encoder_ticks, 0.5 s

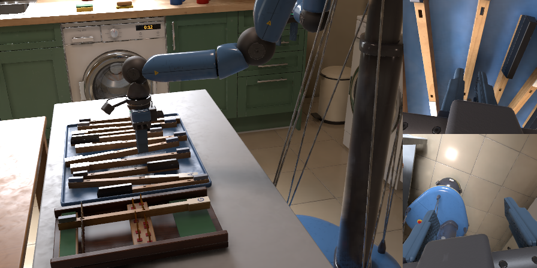R joints 65 -2 112 0 -110 -37, 221 -519 175, 0 0 -100, -48 -88 0, 94. L joints 13 13 72 0 -85 -162, 501 317 58, 0 1 -100, -51 86 1, 19. Torso joints 785. Base. Camera -27 1421 658, 28 -86 -42, -96 -29 -2
2789,2024,3323,2049,796,1630,94,2200,2199,2867,2044,1078,200,19,785,0,0,2048

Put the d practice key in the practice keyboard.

2789,2024,3323,2049,796,1630,94,2205,2205,2843,2052,1100,189,19,785,0,0,2048
